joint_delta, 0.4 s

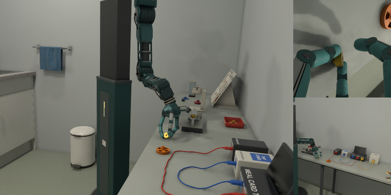R joints 104 1 90 24 -72 69, -19 -395 29, -39 -39 -84, -92 18 35, 31, tips 0 -11 153, 26 15 153, -26 15 158. Torso joints 782. Base. Camera -788 -1301 453, 56 80 -21, 83 -56 4

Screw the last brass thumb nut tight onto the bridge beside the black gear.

R393403472347843533485t500506498i500500500m509495496 B500500500
